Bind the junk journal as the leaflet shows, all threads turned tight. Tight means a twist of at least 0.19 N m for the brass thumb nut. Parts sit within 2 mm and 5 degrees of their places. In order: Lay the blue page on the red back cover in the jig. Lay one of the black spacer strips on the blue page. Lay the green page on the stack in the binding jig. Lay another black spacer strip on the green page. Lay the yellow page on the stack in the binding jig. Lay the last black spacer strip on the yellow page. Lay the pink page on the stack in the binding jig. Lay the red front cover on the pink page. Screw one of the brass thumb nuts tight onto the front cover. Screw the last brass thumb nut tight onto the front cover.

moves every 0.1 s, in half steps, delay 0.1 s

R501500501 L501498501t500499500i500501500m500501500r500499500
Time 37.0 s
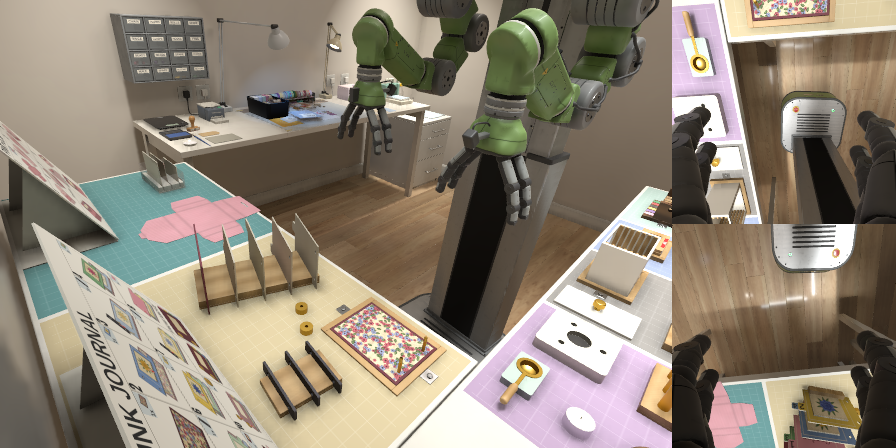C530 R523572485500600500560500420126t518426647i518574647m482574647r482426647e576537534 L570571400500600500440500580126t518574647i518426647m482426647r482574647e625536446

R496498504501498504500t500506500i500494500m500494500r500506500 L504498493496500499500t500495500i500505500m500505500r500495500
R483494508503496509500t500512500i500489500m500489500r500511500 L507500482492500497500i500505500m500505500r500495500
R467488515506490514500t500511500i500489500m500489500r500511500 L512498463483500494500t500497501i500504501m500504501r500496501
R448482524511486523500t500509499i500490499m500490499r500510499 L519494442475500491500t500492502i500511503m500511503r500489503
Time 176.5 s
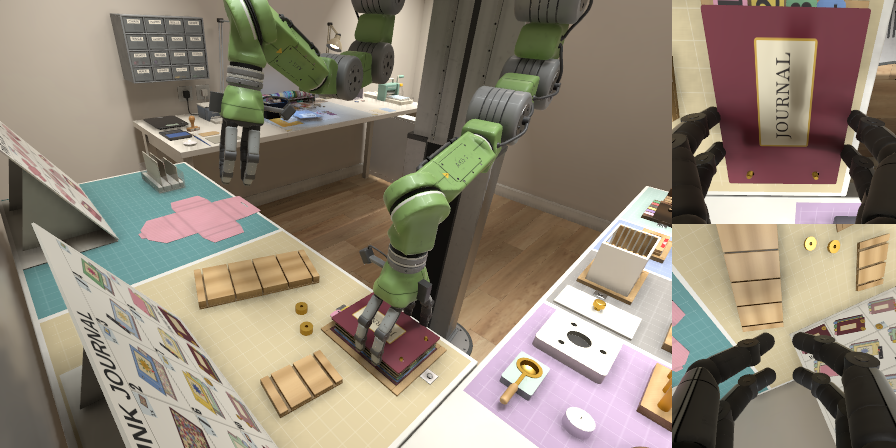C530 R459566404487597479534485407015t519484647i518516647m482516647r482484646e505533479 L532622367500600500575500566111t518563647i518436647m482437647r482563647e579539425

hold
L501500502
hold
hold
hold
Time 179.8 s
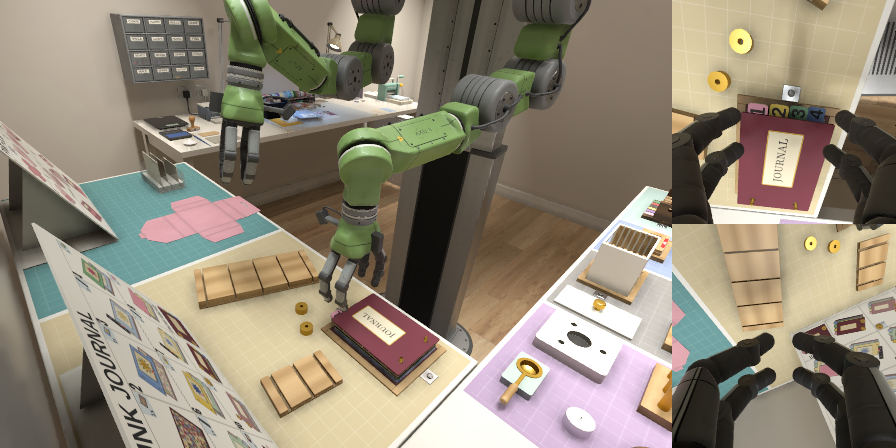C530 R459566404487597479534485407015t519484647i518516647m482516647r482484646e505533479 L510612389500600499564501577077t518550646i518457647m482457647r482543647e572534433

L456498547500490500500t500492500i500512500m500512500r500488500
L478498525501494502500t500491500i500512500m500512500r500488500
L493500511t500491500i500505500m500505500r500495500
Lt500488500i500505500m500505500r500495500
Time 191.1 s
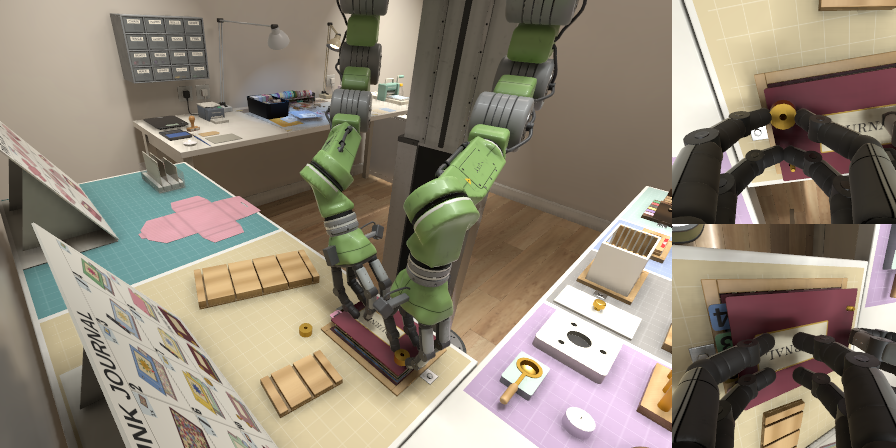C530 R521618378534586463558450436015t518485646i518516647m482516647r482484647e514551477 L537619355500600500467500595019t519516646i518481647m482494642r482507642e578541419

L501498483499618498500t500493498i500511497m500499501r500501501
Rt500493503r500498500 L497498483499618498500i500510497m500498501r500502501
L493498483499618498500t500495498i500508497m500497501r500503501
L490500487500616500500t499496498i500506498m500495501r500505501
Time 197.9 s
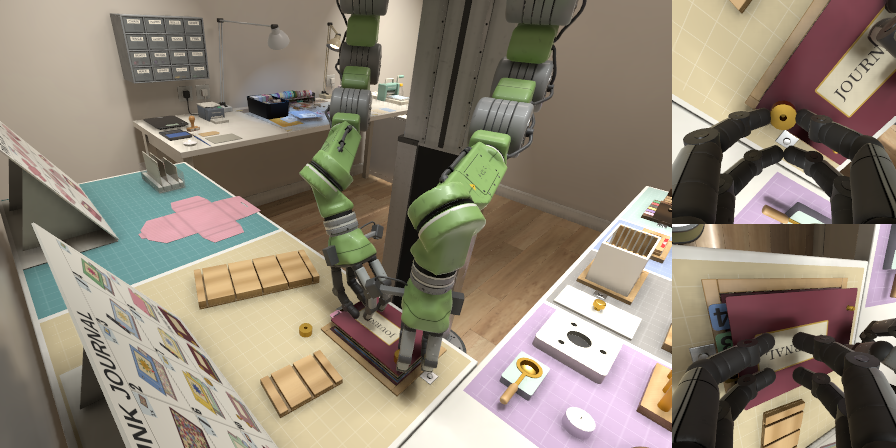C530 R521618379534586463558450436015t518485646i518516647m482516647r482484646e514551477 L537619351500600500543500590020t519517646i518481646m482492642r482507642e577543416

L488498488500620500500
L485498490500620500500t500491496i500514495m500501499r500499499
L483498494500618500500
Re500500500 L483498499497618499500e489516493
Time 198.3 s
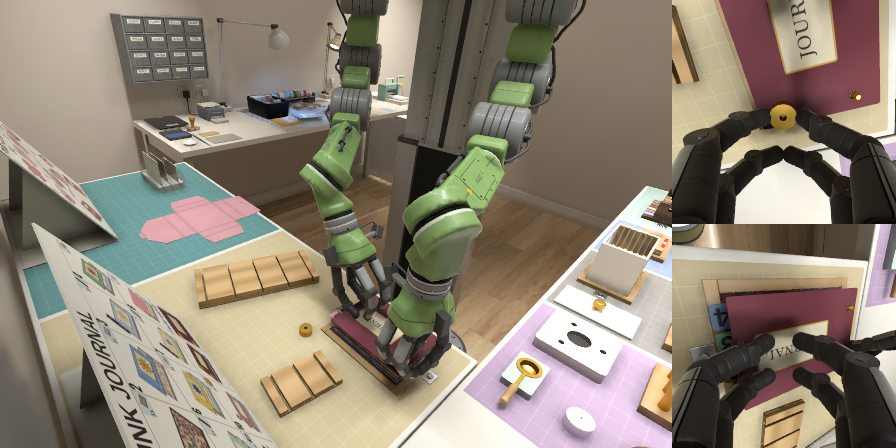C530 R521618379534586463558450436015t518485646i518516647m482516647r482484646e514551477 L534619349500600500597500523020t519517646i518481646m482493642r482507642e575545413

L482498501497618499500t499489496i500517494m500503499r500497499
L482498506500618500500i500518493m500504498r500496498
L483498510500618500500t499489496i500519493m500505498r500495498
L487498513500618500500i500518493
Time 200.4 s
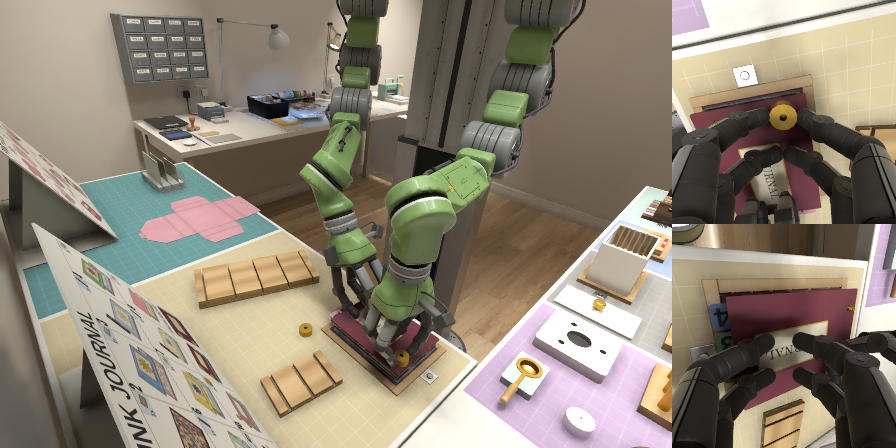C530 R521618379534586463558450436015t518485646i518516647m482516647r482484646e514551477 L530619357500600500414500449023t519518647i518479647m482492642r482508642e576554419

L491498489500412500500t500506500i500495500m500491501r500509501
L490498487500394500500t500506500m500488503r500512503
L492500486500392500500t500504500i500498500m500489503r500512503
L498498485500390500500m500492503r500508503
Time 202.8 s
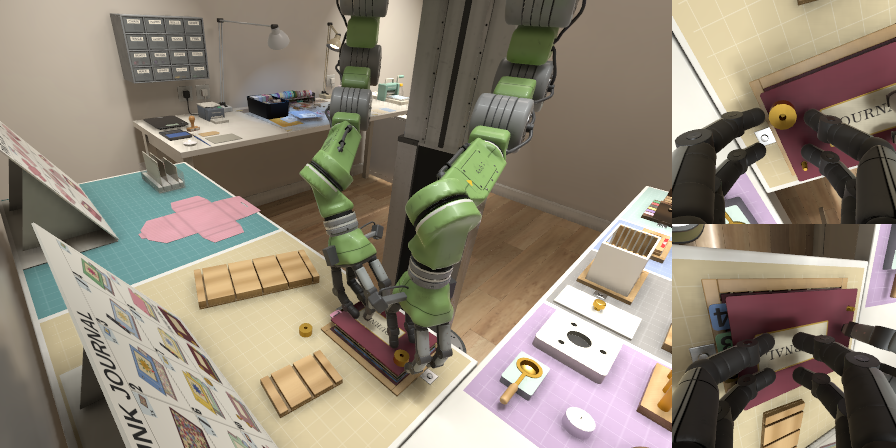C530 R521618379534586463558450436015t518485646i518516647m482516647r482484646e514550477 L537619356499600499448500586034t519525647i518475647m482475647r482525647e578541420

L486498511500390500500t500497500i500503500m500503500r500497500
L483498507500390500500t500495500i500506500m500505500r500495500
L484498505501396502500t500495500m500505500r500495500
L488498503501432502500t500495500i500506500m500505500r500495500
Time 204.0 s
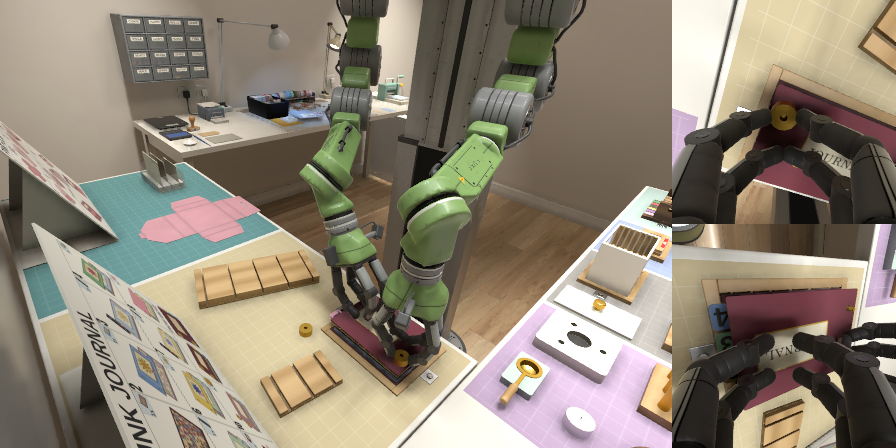C530 R521618379534586463558450436015t518484646i518516647m482516647r482484646e514550477 L536619357499600500423500564019t519517646i518482646m482494642r482506642e578540420

L511498487500620500500t500489495i500518493m500505498r500495498
Rt500493503 L507498484500620500500t500491496i500516494m500502499r500498499
L504498484499618498500t500493498i500513496m500499501r500501501
L500498484497618499500t500494498i500512496m500498501r500502501
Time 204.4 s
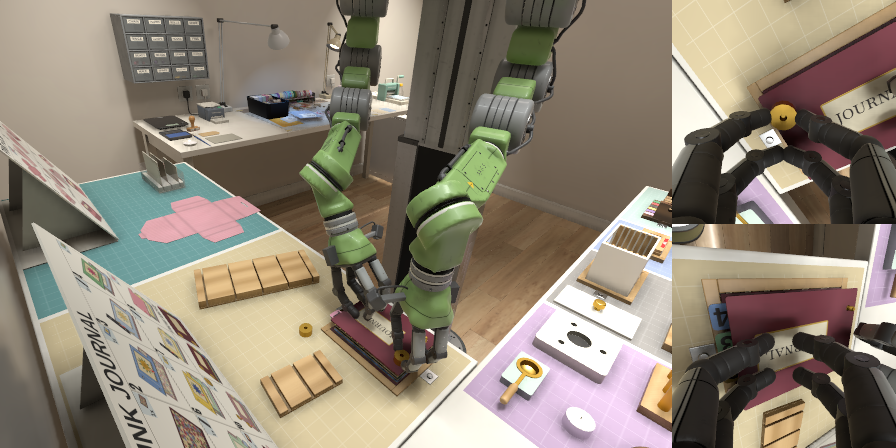C530 R521618379534586463558450436015t518485646i518516647m482516647r482484646e514550477 L538619353500600500501500600019t519517646i518482647m482494643r482507643e578542417

L495498484498618501500
L491500485500620500500t500494498i500511497m500498501r500502501
L488498488499618498500t500495498i500510497m500498501r500502501
L485498490499618498500m500498501r500502501
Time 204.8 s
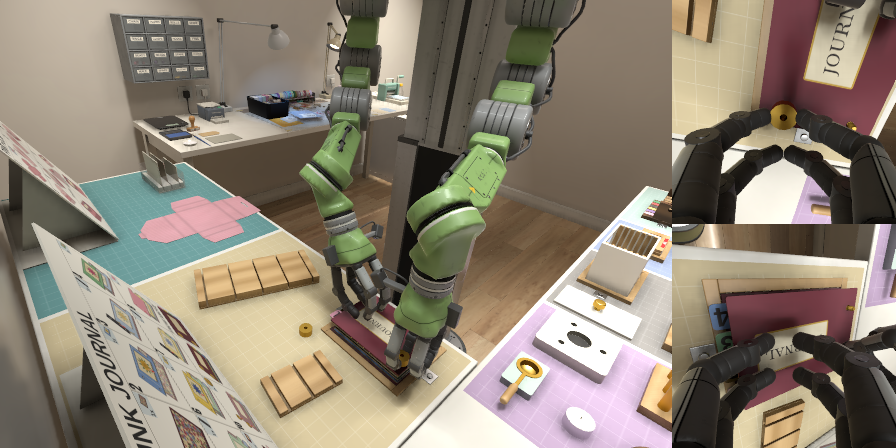C530 R521618379534586463558450436015t518485647i518516647m482516647r482484646e514550477 L536619349499600500578500563020t519517646i518481647m482491644r482509644e576544414

L483500494500618500500t500496498i500509497m500498500r500502500
Rt500493502 L483498499500620500500m500498500r500502500
L483498503498620501500t499495498i500510497m500499500r500501500
L482498506498618501500t499492497i500514495m500504498r500496498
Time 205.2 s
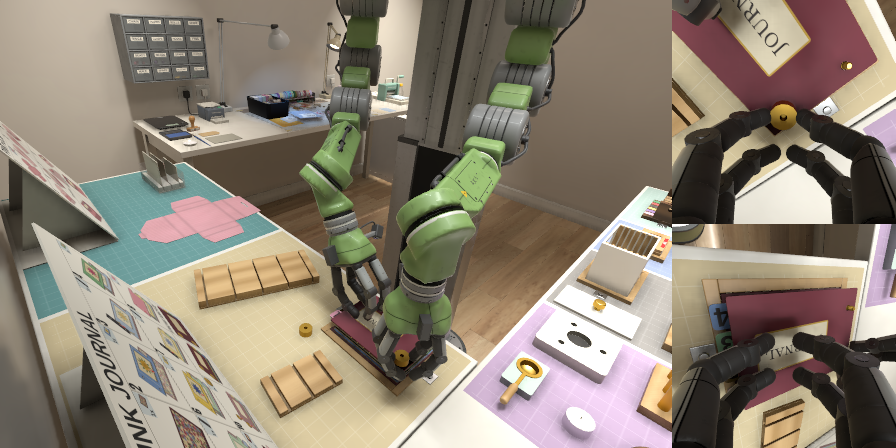C530 R521618379534586463558450436015t519485647i518516647m482516647r482484646e514550477 L532619348500600500598500480020t519517646i518481647m482489644r482511644e574546413

L483498510499618498500t500489496i500519493m500509496r500491496
L487500513499618498500t500489496i500520492m500509496r500491496
L489498516500618500500i500519493m500506498r500494498
L492498518500618500500i500518494m500504499r500496499
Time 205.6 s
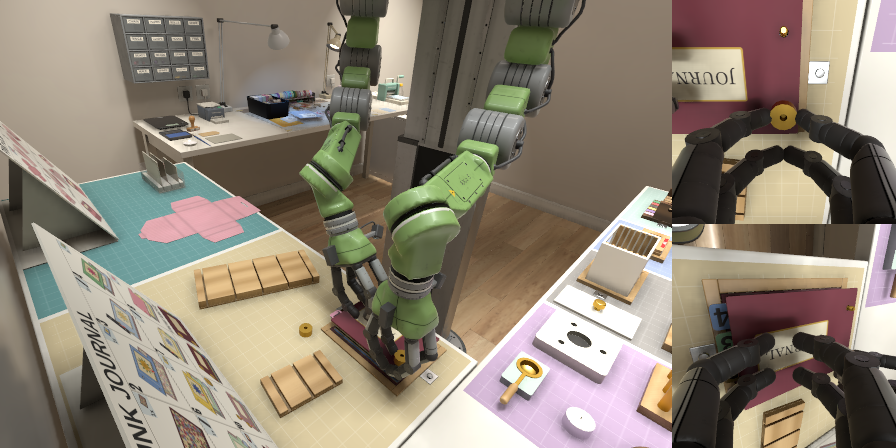C530 R521618379534586463558450436015t518485646i518516647m482516647r482484646e514550477 L529619351500600500547500412019t519516646i518482647m482494642r482506642e573548414

Rt500492502 L497500518498618501500t500491497i500517494m500503499r500497499
L501498521498620501500t500492497i500515494m500501499r500499499
L505498520500620500500t500493498i500514495m500499500r500500501
L508500518500618500500t500494498i500512496m500499501r500501501
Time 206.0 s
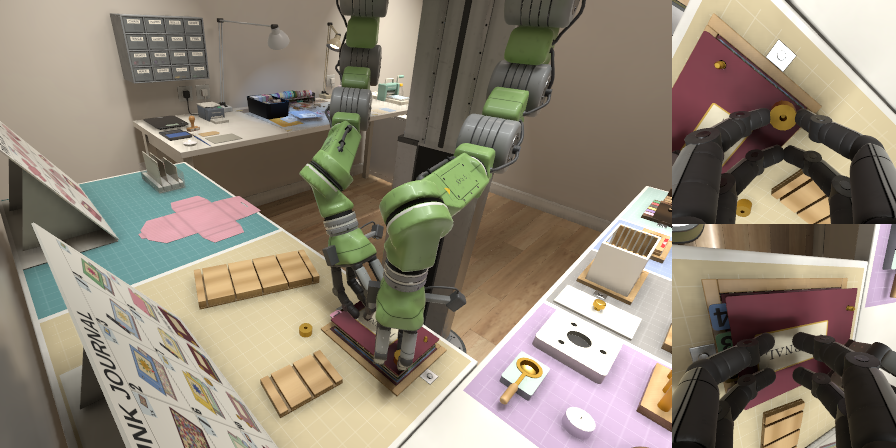C530 R521618379534586463558450436015t518484646i518516647m482516647r482484646e514550477 L528619355499600500462499407019t519517646i518481647m482493643r482507643e575551417

L511500514499610498500m500499501r500501501
Rt500493502 L508500509499570498500i500511497m500499501r500501500
L502500503500526500500t499495499i500510497m500498501r500502501
Li500509497r500503500
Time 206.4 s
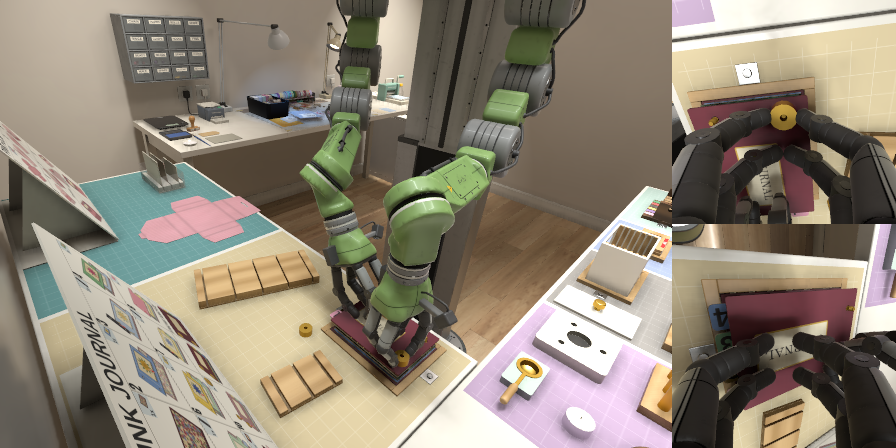C530 R521618379534586463558450436015t518484646i518516647m482516647r482484646e514550477 L530619357500600499414500449020t519517646i518481647m482492644r482508644e576553419

Lt500496499m500497501r500503501
L499500503500500500500t500497499i500506498
L501500502500504500500t500499499i500502499m500500499r500499500
L501500502500506500500t500501500i500499500m500501500
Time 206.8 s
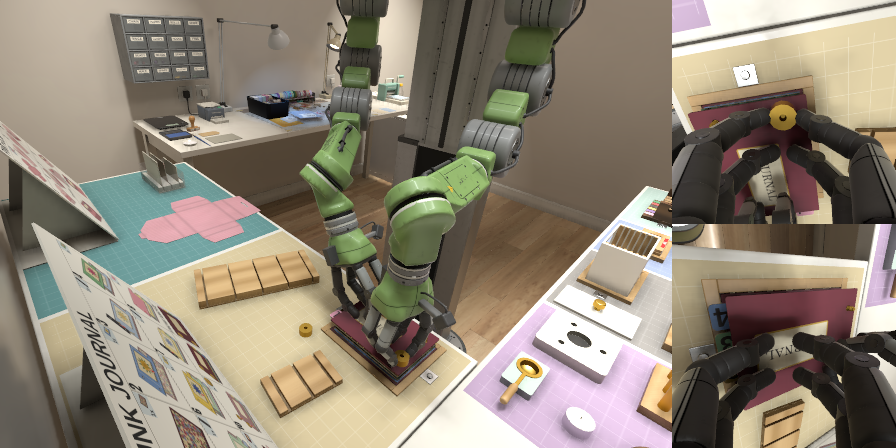C530 R521618379534586463558450436015t518484646i518516647m482516647r482484646e514550477 L530619357500600500414500449020t519517647i518480647m482489645r482511645e576553419

L501500502500500500500t500501500m500500499r500500499
L498498501500488500500t500502500i500499500m500498500r500502500
Rt500493503 L494498497500450500500t500503500i500498500m500497500r500503500
L489498490500412500500t500506500i500494500m500492501r500508501
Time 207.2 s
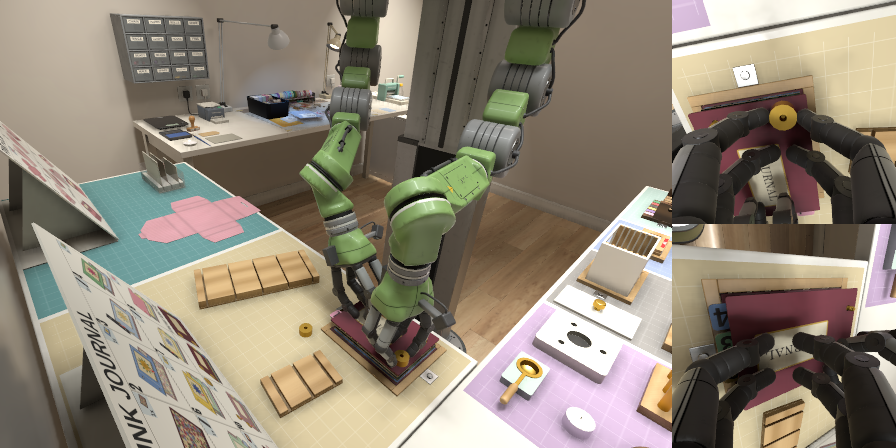C530 R521618379534586463558450436015t518484646i518516647m482516647r482484646e514550477 L530619357500600500417500444024t519519647i518479647m482489644r482511644e575553419

L490500487500394500500m500489502r500511502
L494498485500392500500i500497500m500490502r500510502
L498498485500390500500i500500499r500507502
L501498483498390501500m500496501r500504501
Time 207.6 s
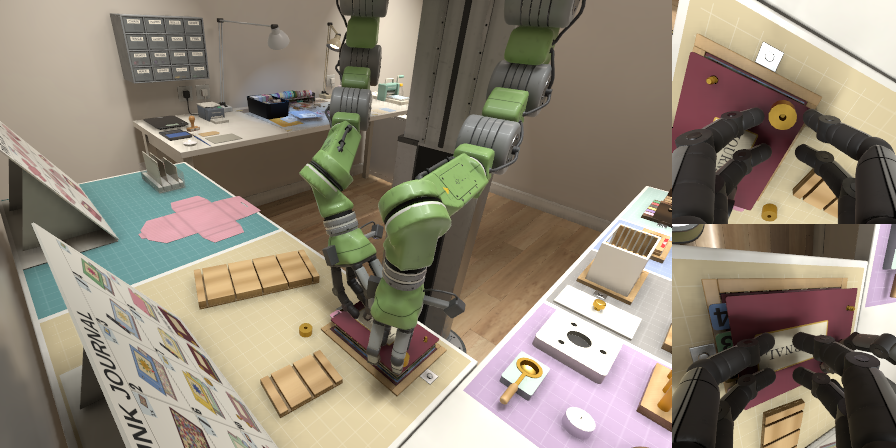C530 R521618379534586463558450436015t518485646i518516647m482516647r482484646e514550477 L528619354500600500480500402034t519524647i518474647m482478646r482522646e573549415

L504498484498390501500
Rt500493502 L508500486501390502500
L511498487501390502500r500501500
L514498489500390500500
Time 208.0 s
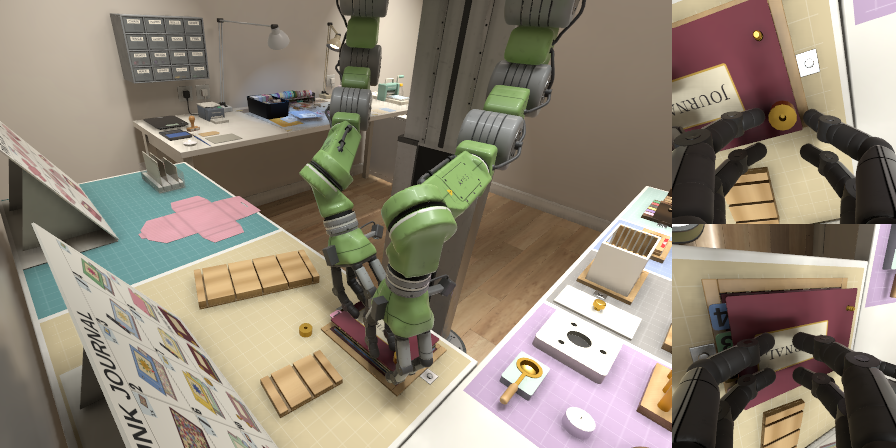C530 R521618379534586463558450436015t518485646i518516647m482516647r482484646e514550477 L529619350499600500558500419034t519525647i518475646m482476647r482524647e573546413

L517498493500390500500
L517498497500390500500
L517498501500390500500
L519500505500390500500
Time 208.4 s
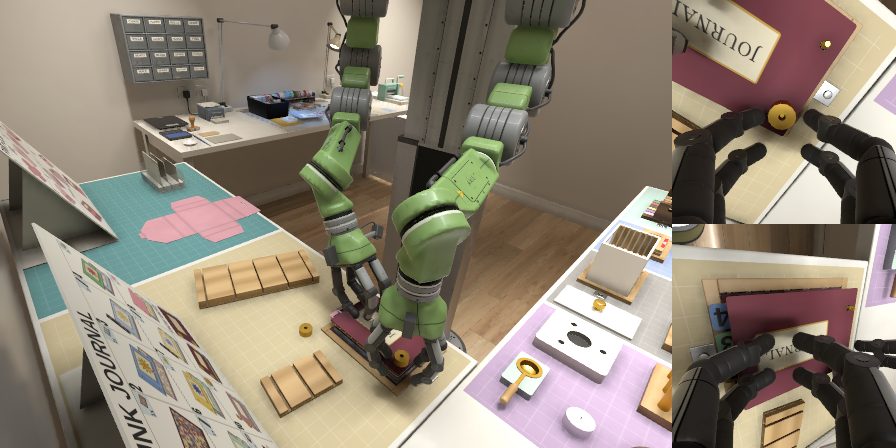C530 R521618379534586463558450436015t518485646i518516647m482516647r482484646e514550477 L533619348500600500599500487034t519525647i518475646m482476647r482525647e574544413

L518500508500390500500
L515500510500390500500
L513498513501390502500
L510498517501390502500
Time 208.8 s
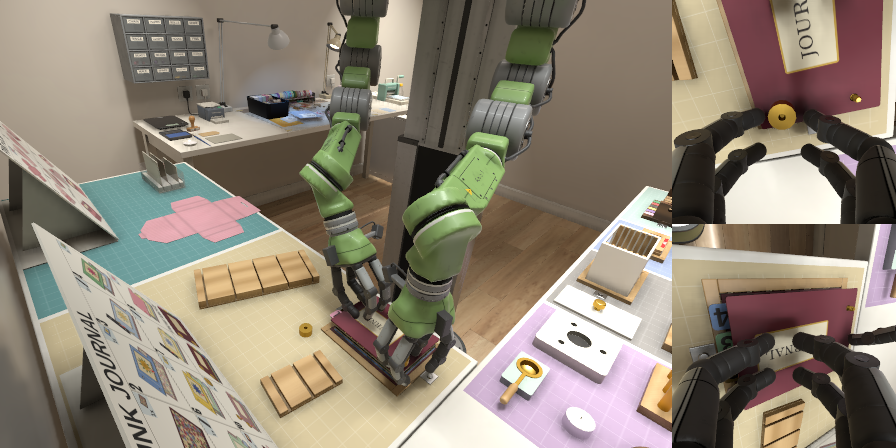C530 R521618379534586463558450436015t518485646i518516647m482516647r482484646e514550477 L536619350500600500577500564034t519525647i518475646m482476647r482525647e577542415

L508500518500390500500
L504500519500390500500
L500498519500392500500
L497498518500390500500
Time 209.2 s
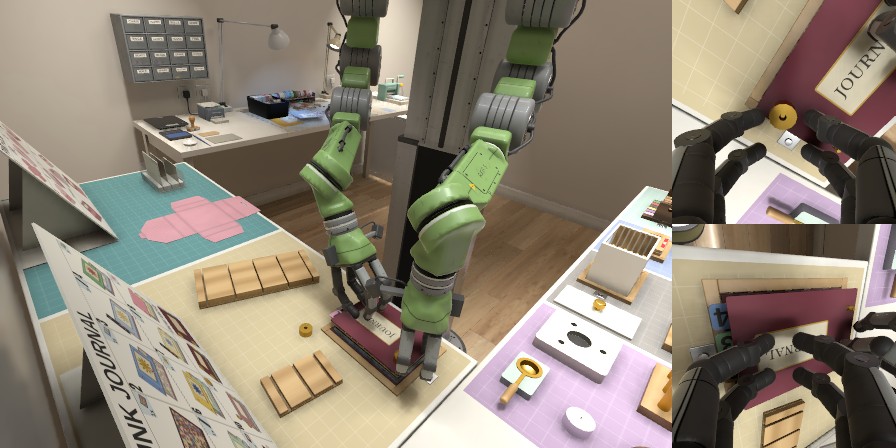C530 R521618379534586463558450436015t518485646i518516647m482516647r482484646e514550477 L538619353500600500506501600034t519525647i518475646m482476647r482525647e578540418

L495500519500390500500
L491498517501390502500
L488498514501390502500
L484498512500390500500t500497500i500502500m500503500r500497500
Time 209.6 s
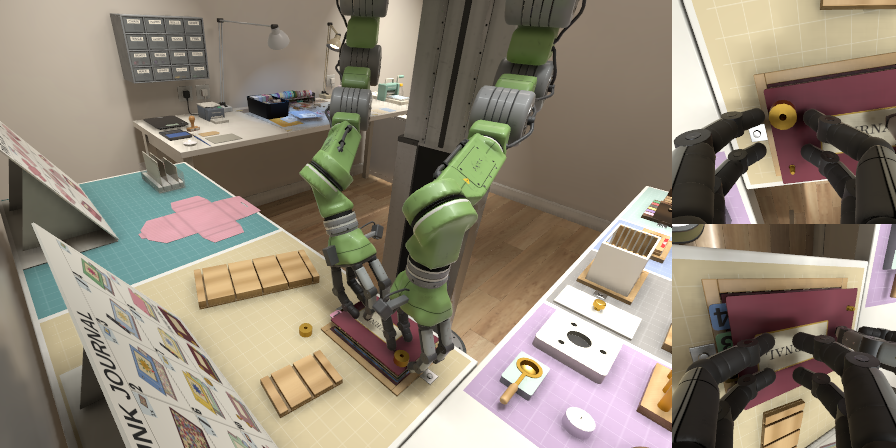C530 R521618379534586463558450436015t518485646i518516647m482516647r482484646e514550477 L536619357499600500431500572034t519525647i518475646m482476647r482525647e578537419

L483498507500390500500t500495500i500505500m500505500r500495500
L484500505501398502500t500495500m500505500r500495500
L489500502500432500500t500495500i500504500m500505500r500495500
L494498501500470500500t500496500i500505500m500505500r500495500
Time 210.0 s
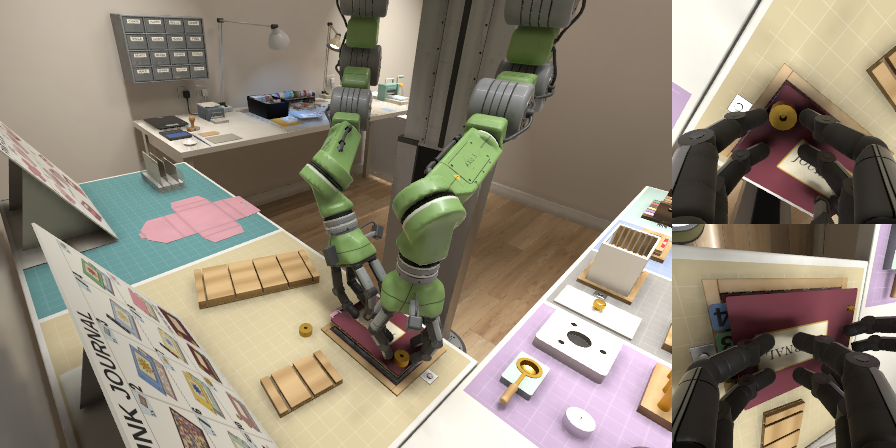C530 R521618379534586463558450436015t518485646i518516647m482516647r482484646e514550477 L533620358500600500400500505024t519519647i518479646m482480647r482520647e576534418

L499498503500496500500m500503500
L504498502500514500500t500496498i500507498m500506498r500494498
L510500501500554500500t500491496i500514495m500512495r500488495
L516500500500594500500t500489495i500516493m500514494r500487494
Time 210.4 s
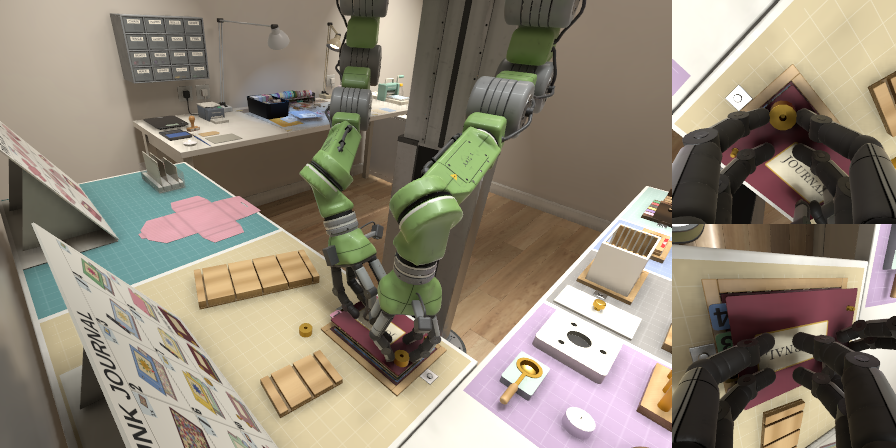C530 R521618379534586463558450436015t518485646i518516647m482516647r482484646e514550477 L533619358500600500400500508021t519517647i518480647m482486646r482514646e576534418

L517498497500614500500t500490496i500514494m500509496r500491496
L517498493500618500500t500489496i500515494m500505498
L514498489498620501500i500515495m500504499r500496499
L511498487497620499500
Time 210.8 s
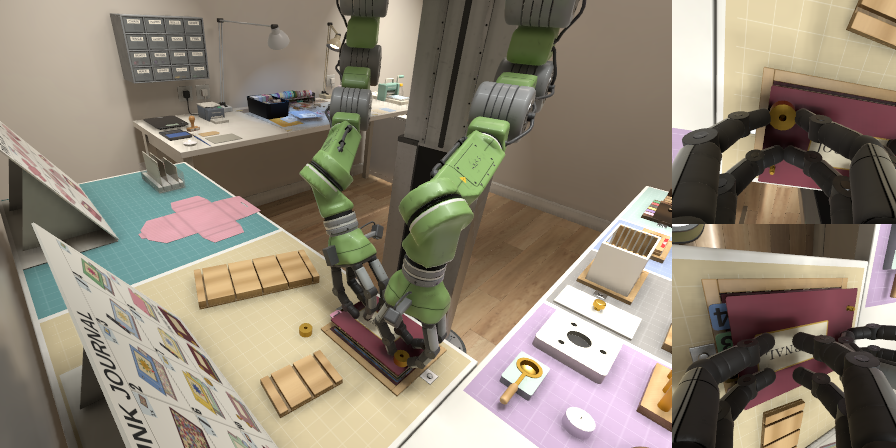C530 R521618379534586463558450436015t518485646i518516647m482516647r482484646e514550477 L536620356499600500439500579019t519516646i518481646m482494642r482507642e578537419

L507498484499618498500
L503498482499618498500t499492497i500514495m500502499r500498499
L499498482500618500500t499493498i500512496m500501500r500499500
Rt500492502 L494498482500620500500t500493498i500511497m500499500r500501500
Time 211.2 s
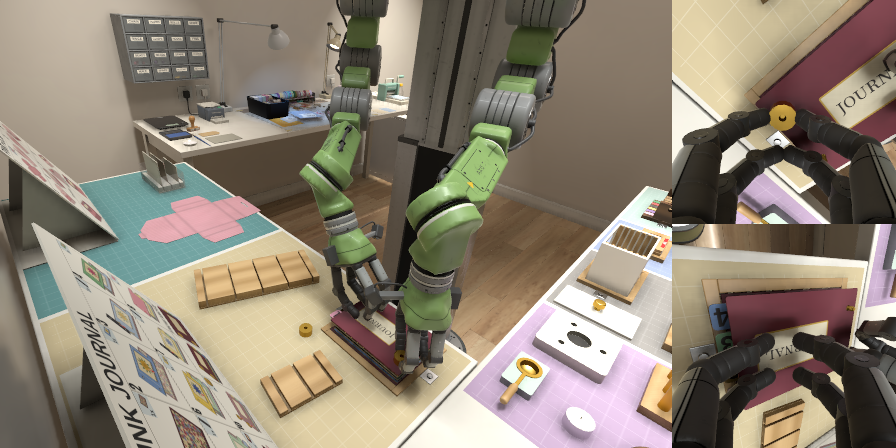C530 R521618379534586463558450436015t518485646i518516647m482516647r482484646e514550477 L537620352500600500522500598019t519516646i518481646m482494643r482507643e577540416

L491498485500618500500t500494498i500510497m500498501r500501501
L488498488498618501500t500495498i500508498m500497501r500502501
L485498490497620499500i500507498m500497501r500503501
L483498494497620499500t500496499i500506498m500497501r500503501
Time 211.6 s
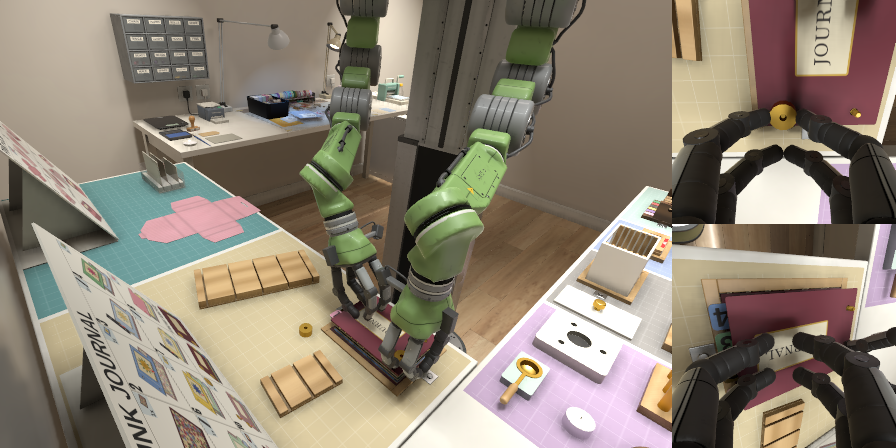C530 R521618378534586463558450436015t518484646i518516647m482516647r482484646e514550477 L535620349499600500589501545020t519516646i518481647m482491644r482509644e575542413

L483498499500618500500m500497501r500503501
L482498501500618500500m500499500r500501500
Rt500493503 L482500506499618498500i500508498
L483500510499618498500i500508498
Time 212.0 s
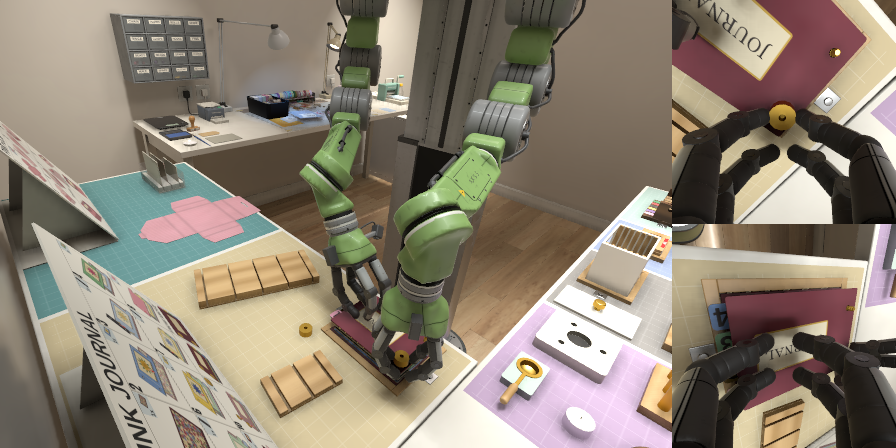C530 R521618378534586463558450436015t518484646i518516647m482516647r482484646e514550477 L531620348500600500592500460020t519516647i518480647m482489645r482511645e573544412

L486500515500620500500
L489500516500618500500
L492500518500618500500
L496500521500618500500
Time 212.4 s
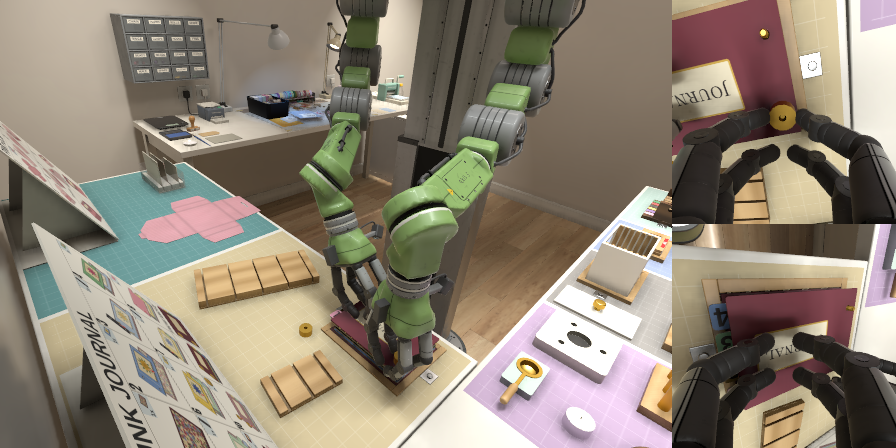C530 R521618379534586463558450436015t518485647i518516647m482516647r482484646e514550477 L528620351500600500528500404020t519516647i518480647m482489644r482511644e573546414

L501500521500618500500
L505500520500620500500
L508500518500618500500i500507498
L512500516500610500500
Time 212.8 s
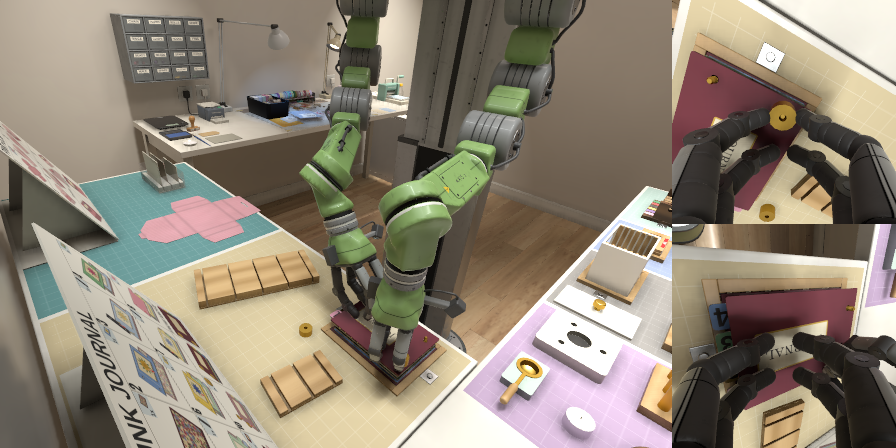C530 R521618379534586463558450436015t518485647i518516647m482516647r482484646e514550477 L529620355500600500443500418020t519517647i518480647m482489644r482511644e575550418

Rt499493502 L508500509500570500500
L503500505500526500500i500506498m500499501r500501501
hold
Rt500493502
